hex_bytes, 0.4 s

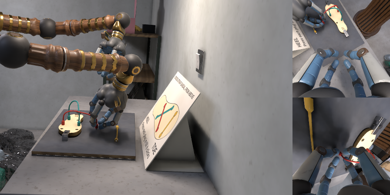R -168 413 1250, -44 88 18, -76 -47 44, 24, tips 0 -22 179, 22 0 179, 0 22 179, -22 0 179. L -179 256 1526, -22 88 -42, -91 -33 -23, 30, tips 0 25 179, 24 0 179, 0 -25 179, -24 1 179. Camera 468, 2 23 97, 100 -7 0

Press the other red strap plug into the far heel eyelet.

8077FE841800800800F508008528017AA8008048007B3803856800804800800800800800800D8E800800800800800800800800800800800800
